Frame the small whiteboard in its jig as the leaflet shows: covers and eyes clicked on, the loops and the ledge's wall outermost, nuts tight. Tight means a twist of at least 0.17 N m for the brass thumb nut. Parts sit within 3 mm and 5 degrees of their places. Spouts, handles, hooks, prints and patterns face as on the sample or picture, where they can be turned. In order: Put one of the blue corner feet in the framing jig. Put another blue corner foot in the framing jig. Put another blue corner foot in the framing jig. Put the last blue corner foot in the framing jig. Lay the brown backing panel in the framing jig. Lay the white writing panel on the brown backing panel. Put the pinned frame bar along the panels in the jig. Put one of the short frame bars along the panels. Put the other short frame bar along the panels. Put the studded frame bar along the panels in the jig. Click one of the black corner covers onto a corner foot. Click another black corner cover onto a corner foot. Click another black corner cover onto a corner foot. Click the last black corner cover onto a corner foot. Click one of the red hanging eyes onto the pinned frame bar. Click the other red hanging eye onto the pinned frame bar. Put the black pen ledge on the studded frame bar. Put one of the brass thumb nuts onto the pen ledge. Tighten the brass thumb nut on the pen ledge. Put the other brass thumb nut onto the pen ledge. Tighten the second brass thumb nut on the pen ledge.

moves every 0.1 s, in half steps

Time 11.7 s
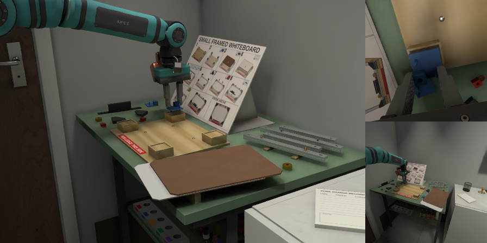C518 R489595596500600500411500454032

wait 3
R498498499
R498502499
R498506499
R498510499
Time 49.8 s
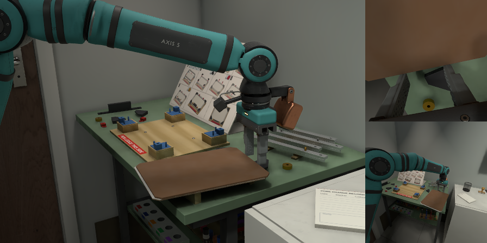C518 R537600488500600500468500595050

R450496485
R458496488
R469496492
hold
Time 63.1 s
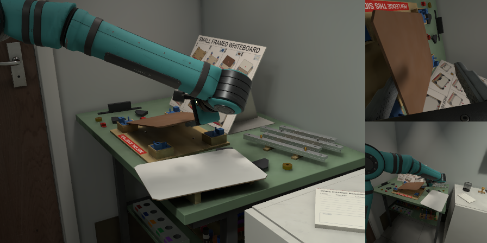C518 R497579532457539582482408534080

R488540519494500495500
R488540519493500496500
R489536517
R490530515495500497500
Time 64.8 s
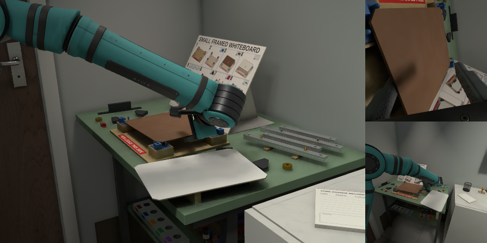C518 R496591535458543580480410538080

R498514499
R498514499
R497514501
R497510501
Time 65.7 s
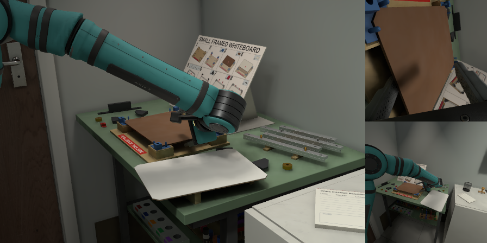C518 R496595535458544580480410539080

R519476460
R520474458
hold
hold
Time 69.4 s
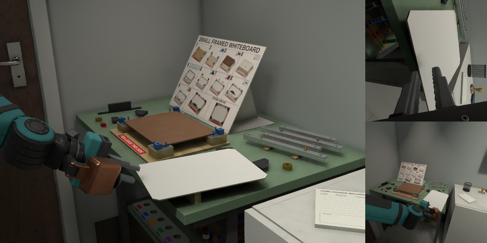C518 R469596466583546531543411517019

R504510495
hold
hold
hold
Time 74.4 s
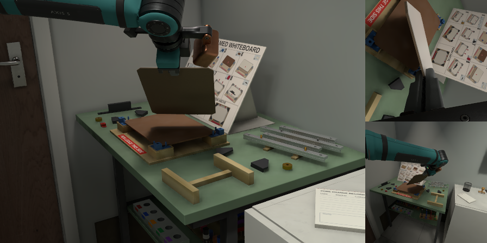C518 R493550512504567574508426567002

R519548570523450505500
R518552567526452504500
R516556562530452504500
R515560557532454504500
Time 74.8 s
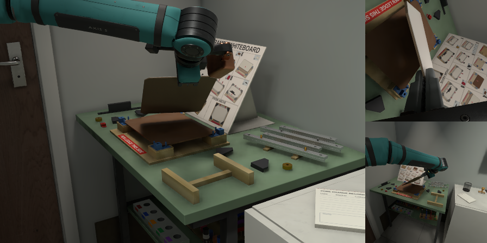C518 R496558523482558579494419558002

R513564550534456504500
R507564540534462504500
R504564528534466504500
R499560516527476502500
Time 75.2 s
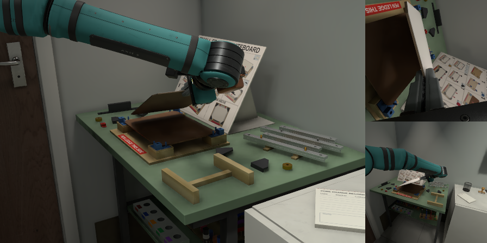C518 R498567529465546582485411543002

R498554510
R498538504
hold
R497506501502498501500
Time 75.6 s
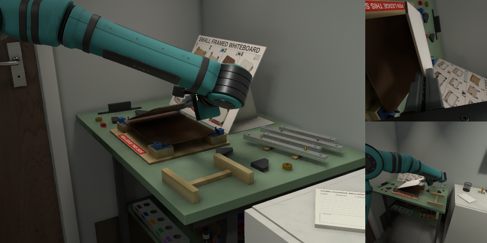C518 R498575531458538582482407534002

hold
hold
hold
R497496501500500500538
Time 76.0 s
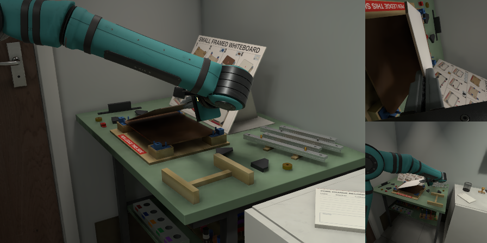C518 R498576531457538582482407533002

hold
hold
hold
R497500501
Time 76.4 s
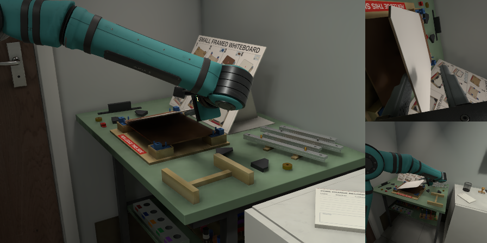C518 R498576531457538582482407533040

R497508501
R496518503498500499500
R495530504496500498500
R495538506495500497500
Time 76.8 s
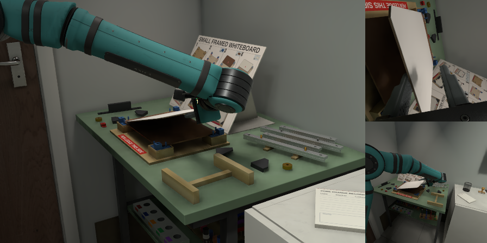C518 R498578531457538582482408534040

R494544508495500497500
R494546508495500497500
R493546510495500497500
R493544510495500497500
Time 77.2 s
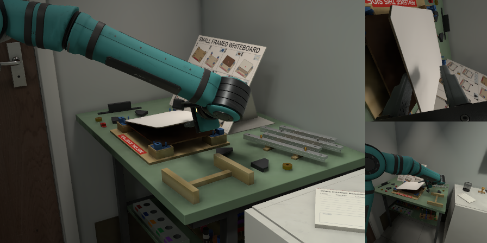C518 R498584532458540581481409536040

R493540510495500497500
R493532510495500497500
R495522506
hold
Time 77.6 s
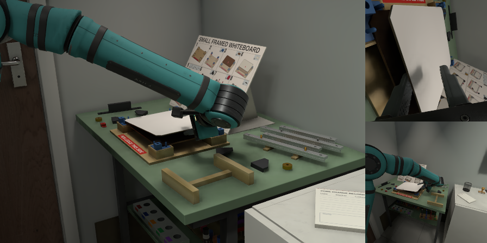C518 R497591533458543580480410539040

hold
hold
hold
R497502501
R496506498498500499500
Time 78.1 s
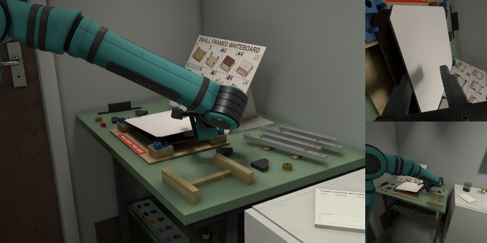C518 R497592533458544580480410539040

R498510495488500494500
R500510491475500487500
R503508490465500480500
R504508488462500478500
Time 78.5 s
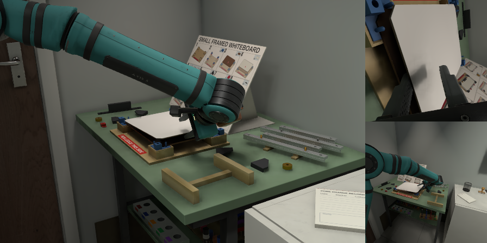C518 R497594533461555574474417549039

R505510487467500481500
R506512485477500488500
R506510485
R506506485
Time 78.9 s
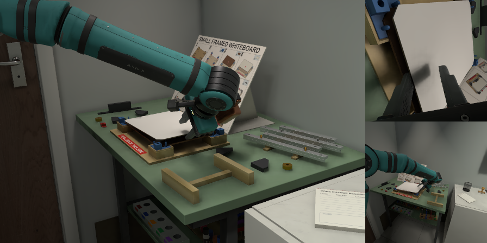C518 R498594532465565567470424558037

R506504485495500497500
hold
hold
hold
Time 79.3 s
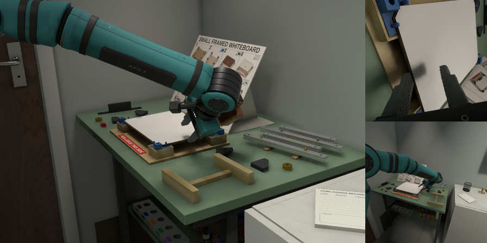C518 R499595529466566566469425559040

hold
hold
hold
hold
R503486490497502501500
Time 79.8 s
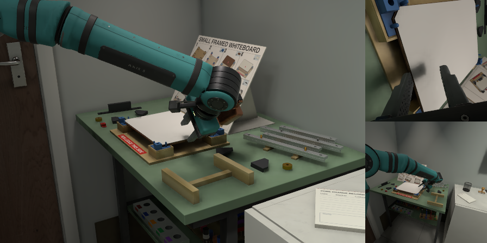C518 R499595530466567566469426559040

R513476480496504503500
R529468470488510505500
R546468467480516508500
R565472471471524510500
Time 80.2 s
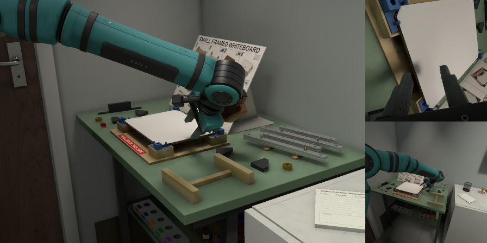C518 R502592526467569564473428564040

R581478478465528511500
R592486486462532512500
R596492492462534510500
R597496494463536509500
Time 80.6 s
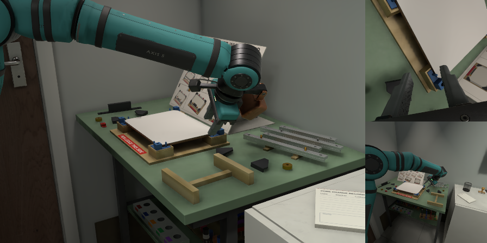C518 R515589523471578555489440579040

R597498498464536509500
R598500500463536507500
R598500502464538507500
R600502501464540505500
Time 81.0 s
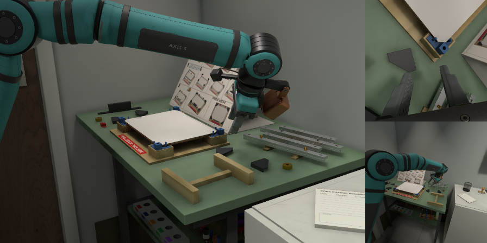C518 R531590523477587544507457590040

R598500502466540503500
R599500502466540501500
R598500503467540500500
R599500500469542499500
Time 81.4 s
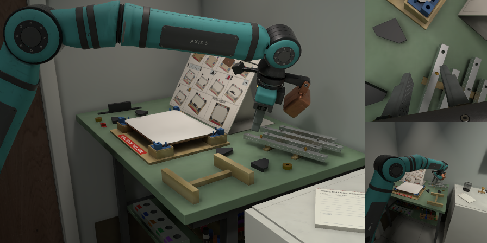C518 R544590523482593533525471593040

R598500500470542497500
R598500501469542496500
R598500502470542495500
R598502501471544494500
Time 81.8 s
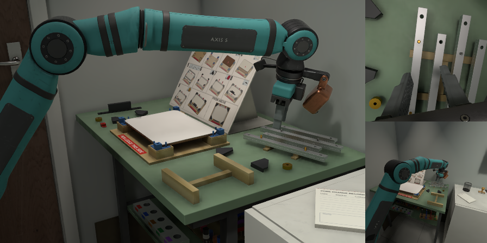C518 R562590523490598519548488587040

R598506501473544492500
R593514501473542491500
R583522500475540488500
R561530500480532491500
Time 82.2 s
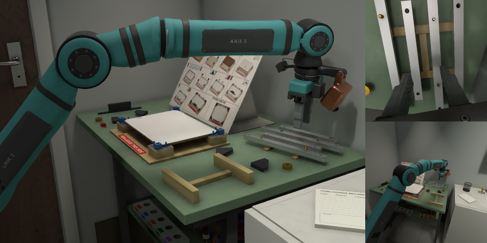C518 R577593523496600506566497575040

R537530500485524492500
R516522499
hold
hold
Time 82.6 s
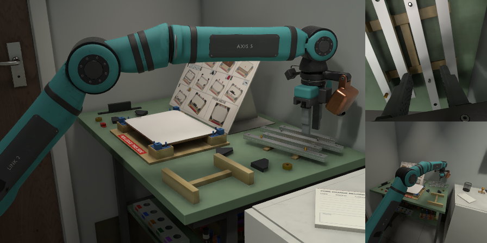C518 R581597523500600500573500568040

hold
R499498501
hold
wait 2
R497510500500500500485
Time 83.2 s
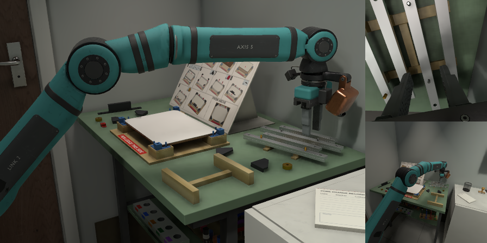C518 R582597523500600500573500568040

R497524500
R497534500
R499536501
R497524500
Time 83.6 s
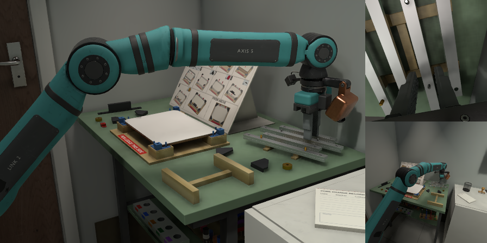C518 R582601523500600500573500568025

R497512500
hold
hold
hold
R499498501500500500475
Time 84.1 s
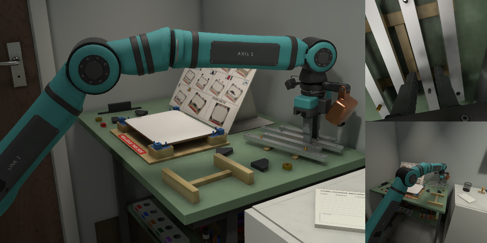C518 R582604523500600500573500568025

hold
hold
hold
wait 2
R497476500
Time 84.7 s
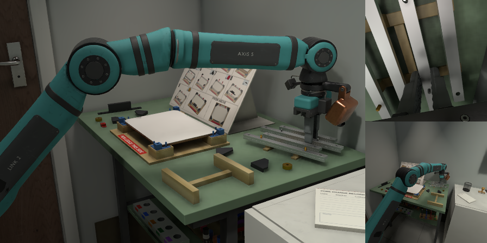C518 R582604523500600500573500568014

R493454502
R478426504
R458408507
R424406514
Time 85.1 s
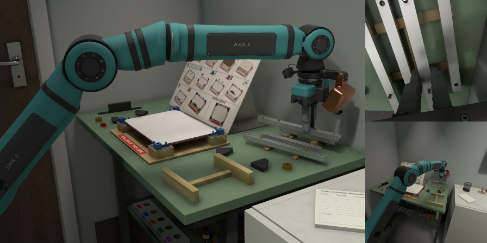C518 R579594523500600500573500568014

R393412518500502500500
R368428525500504500500
R354442529500506500500
R349456536500510500500
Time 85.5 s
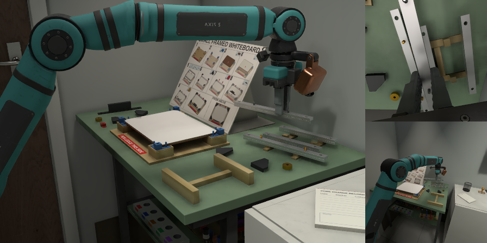C518 R560583527500600500575500566014

R350466545500514500500
R352474560500516500500
R357482571500516500500
R363492585500516503500
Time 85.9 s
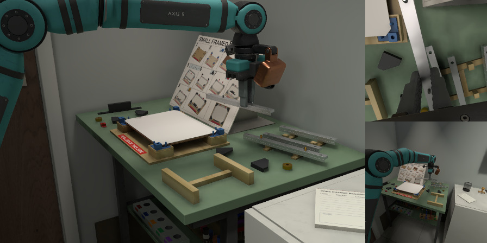C518 R538580536501600500580499560014

R370500594500518503500
R378512602502518501500
R386522604500518500500
R401540593500516500500
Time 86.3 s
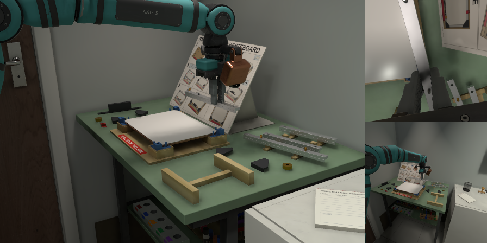C518 R519582551500600500585500552014

R419552577500514500500
R444560551502510501500
R467558530502508501500
R483542514
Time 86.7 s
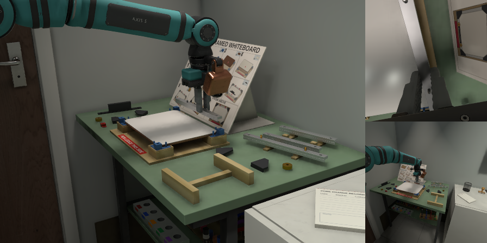C518 R511591559500600500588500547014

hold
hold
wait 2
R498498499
R498502499
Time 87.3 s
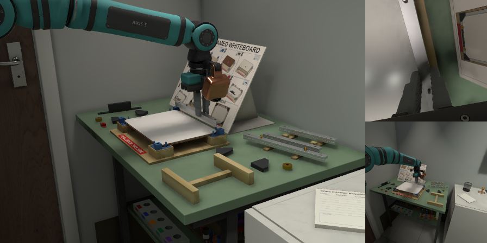C518 R510593560500600500589500547014

R498506499
R498510499
R497512501
R497512501
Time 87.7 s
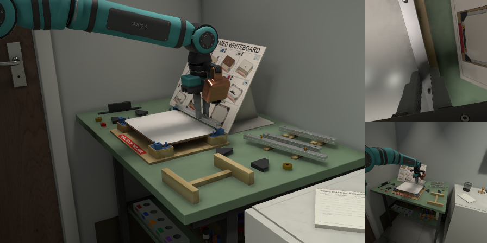C518 R510595560500600500589500547014

R497510501
R498510499
R498510499
R498512499
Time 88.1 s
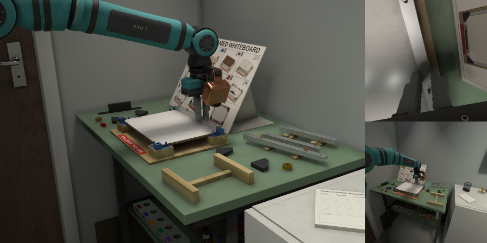C518 R510597560500600500589500547014

R498512499
hold
hold
R498498499
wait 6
R497502501
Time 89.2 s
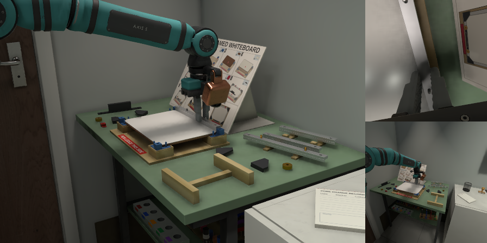C518 R510597560500600500589500546014

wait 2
R498504499
hold
R497504501
hold
R499502502
R500504500
R501504498
R499504497
R496502498
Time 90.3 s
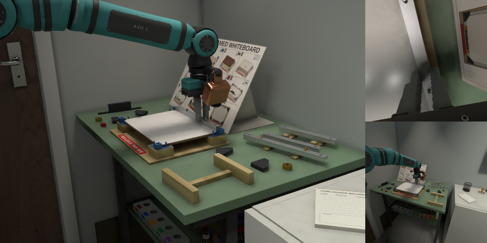C518 R510597560500600500589500547014

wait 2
R496504500
hold
R495504502
R496504503
R498504504
R500504504
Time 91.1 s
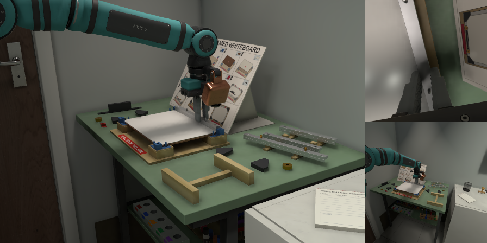C518 R510597560500600500589500546014

R503502504
R502504501
R503504499
R503504499
R502502496
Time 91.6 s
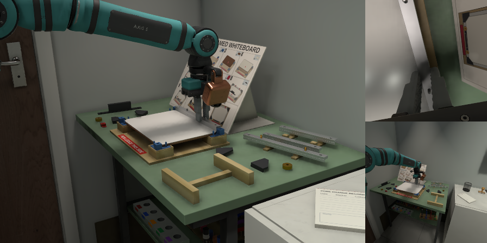C518 R511597560499600500588501547014

R501502494
hold
R497504494
R497504494
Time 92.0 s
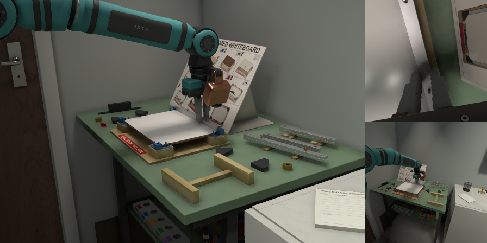C518 R511597559500600500589500546014

R494502495
R493502496
R491504495
R492504498
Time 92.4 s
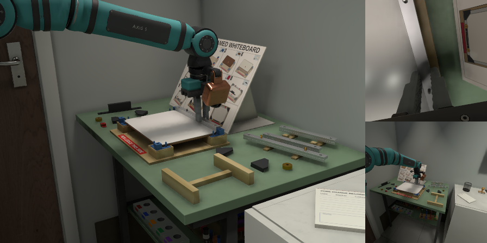C518 R510597559500600501589500546014

hold
R493504501
R490504502
hold
R491504504
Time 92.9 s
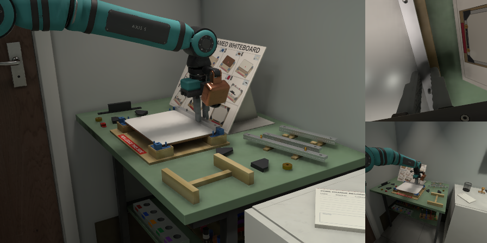C518 R510597559501600501589499546014

R490504506
R492504507
R495504504
R500504504
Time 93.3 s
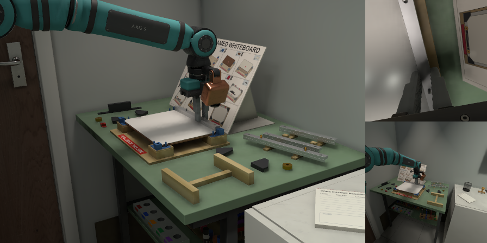C518 R510597560500600500589499546014

R503504504
R504504502
R504504500
hold
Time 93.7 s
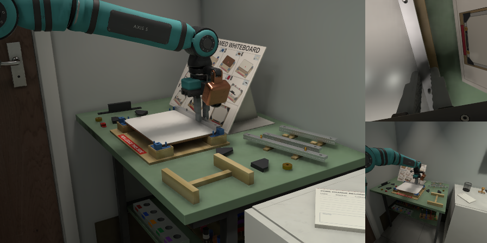C518 R510597560499600500588501547014

R501504503
R498504504
hold
R499504502
R502502501
hold
R503502504
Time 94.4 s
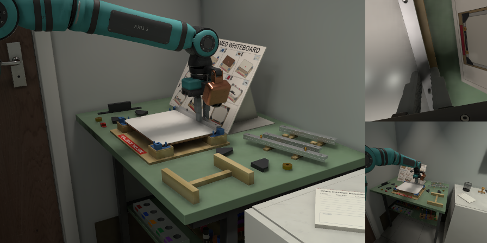C518 R511597560499600500589501547014

R502504501
R503504499
R504502497
R506502497
hold
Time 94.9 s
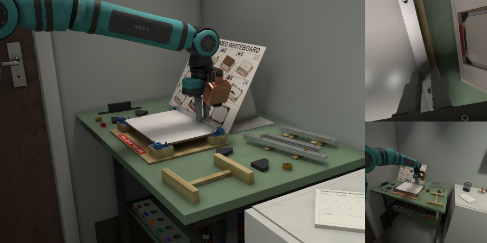C518 R511597560499600500589501546014

R505504496
R504504493
R498498499500500500500
hold
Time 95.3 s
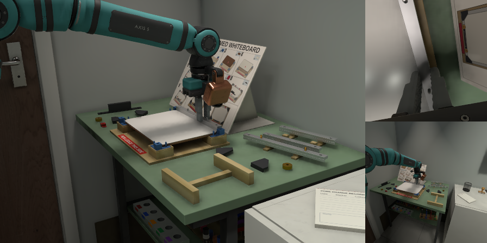C518 R511597560499600500589501546014

hold
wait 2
R497490501501500498500
R496482500
R495474502
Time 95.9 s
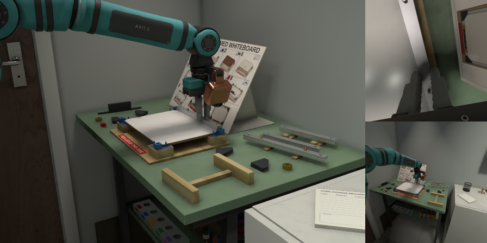C518 R511597560499600500589501546014

R493472501501500498500
R494478499501500498500
hold
hold
